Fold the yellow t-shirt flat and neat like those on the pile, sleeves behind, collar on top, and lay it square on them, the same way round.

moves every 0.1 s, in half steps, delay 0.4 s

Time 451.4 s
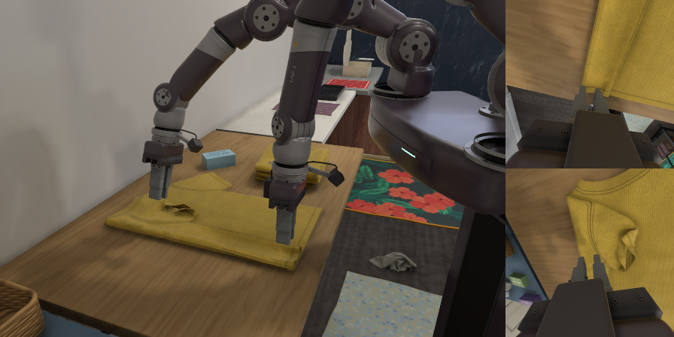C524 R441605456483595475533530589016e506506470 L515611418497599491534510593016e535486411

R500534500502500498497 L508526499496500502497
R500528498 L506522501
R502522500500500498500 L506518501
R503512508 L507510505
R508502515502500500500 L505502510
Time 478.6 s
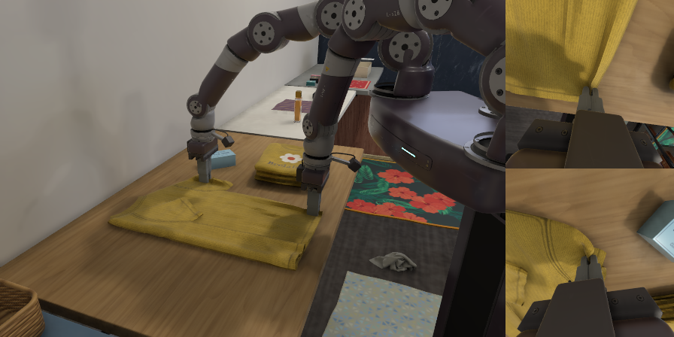C524 R462621515499600503535498593005e509514496 L537623467501600502536498593004e552503438

R489454465515498509500 L496480484510500497500
R488456461515498509500 L496480484510500497500
R488458457515498509500 L496480482510500495500
R485462453515498509500 L496482480510500495500
R483466451515498509500 L494484478510500497500
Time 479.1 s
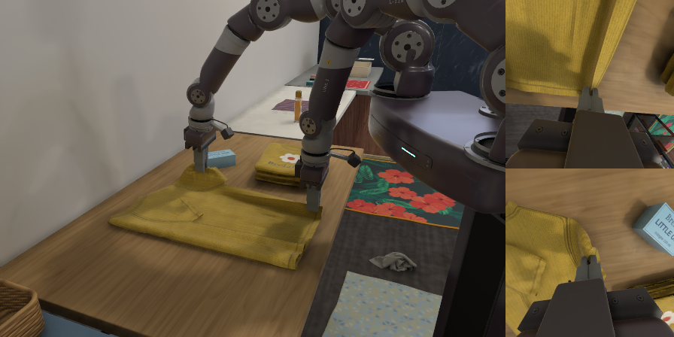C524 R460609510491599514535490593005e510501488 L536618465504599510536489593004e550497434

R483472447515498509500 L494488478512500497500
R483478445517496508500 L494490478512500495500
R483486443517496508500 L494492476512500495500
R481492444517496510500 L494496476512500497500
R483500443517496510500 L494500476512500497500
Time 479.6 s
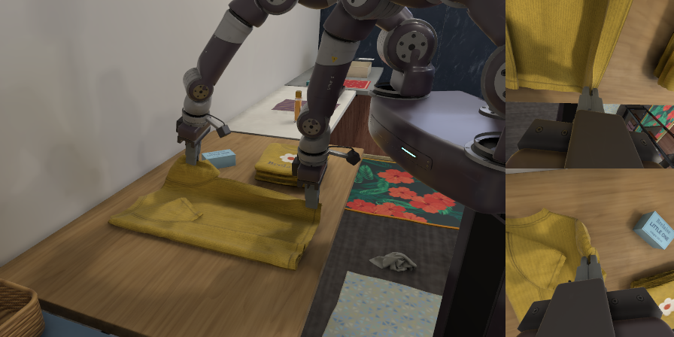C524 R455599498483595527535480592005e512493476 L534613460507598519535480592004e549494426

R483504443515496509500 L494500476512500495500
R483512445513496505500 L494504478510500495500
R483518449512498501500 L494508478510500497500
R483526453512498497500 L494510480512500497500
R486528455512498495500 L496510482512500497500
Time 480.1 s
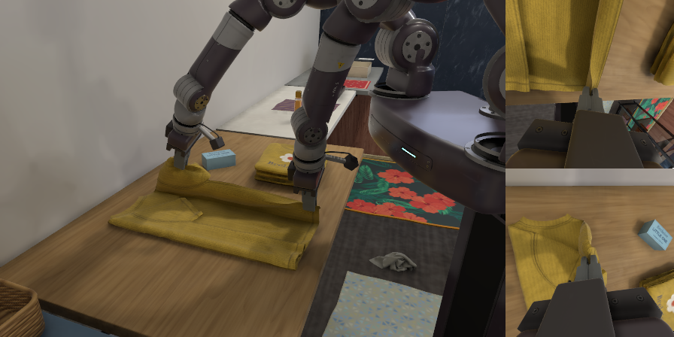C524 R450596484474588541534469589005e513496463 L532612455511595529534469589004e548495416

R488532459510500497500 L496510482510500497500
R491534465510500497500 L496512484510500497500
R491536469510500497500 L497514488510500497500
R491536473508498497500 L499514490510500497500
R494536478508498499500 L499514490508500497500
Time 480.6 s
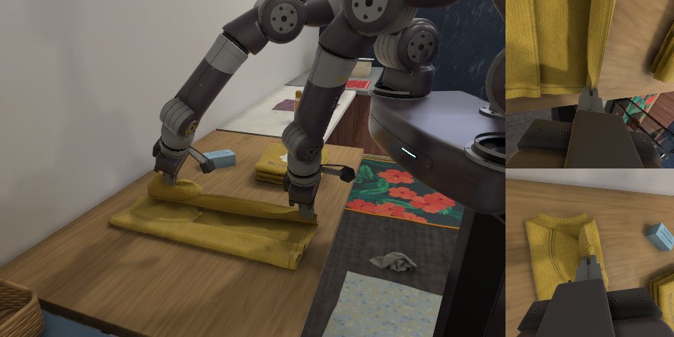C524 R445601471474583550532459585005e510507453 L530614450514591539532459585004e546499408

R494532482508500499500 L501512490508500497500
R497526486506500499500 L499510494506500497500
R497520490504500500500 L502508496504500498500
R497516492504498500500 L502506498504500498500
R502512496 L502504498
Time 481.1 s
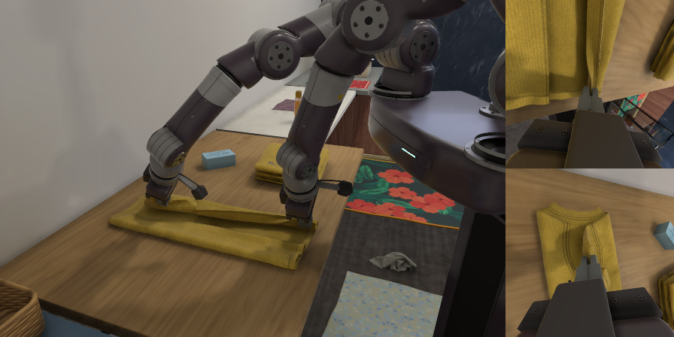C524 R442611463477579556531451582005e508523446 L529618447517587546531451581004e544505403

hold
Re485488495
hold
hold
hold
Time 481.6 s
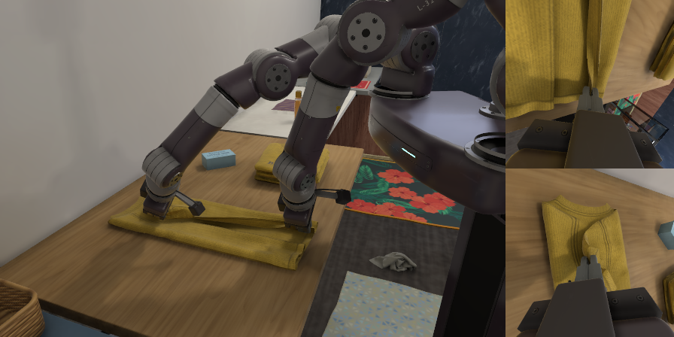C524 R441617461477577560530447579005e507531443 L529620446519585550530447579004e543508402

hold
Re494500497
Re494496499
R502498500492502499500 L502500500494500503500
R502498500478506500500e481460516 L502500500481500508500
R502496500468506501500 L502498500471500511500
R504498500464506499500 L502500502467500513500
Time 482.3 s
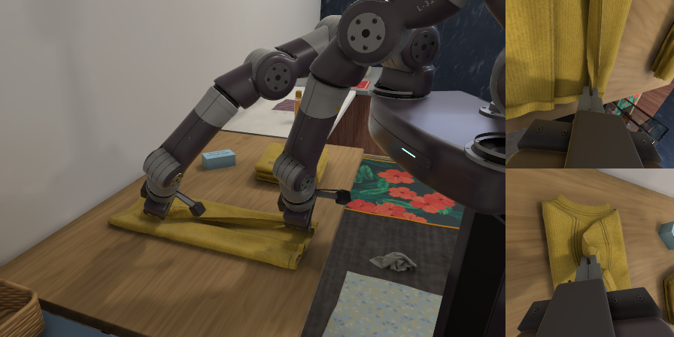C524 R441617461477577560530447580005e507530443 L529620446519585550530447579004e543508402

R500498496462506500511 L502500498467500513512
R499500492460504500500 L499502492465500513500
R499500492470504499500 L497500492473500511500
R500498496484502500500
R500498496494500501514e497498506 L502498496496500500510e506502497
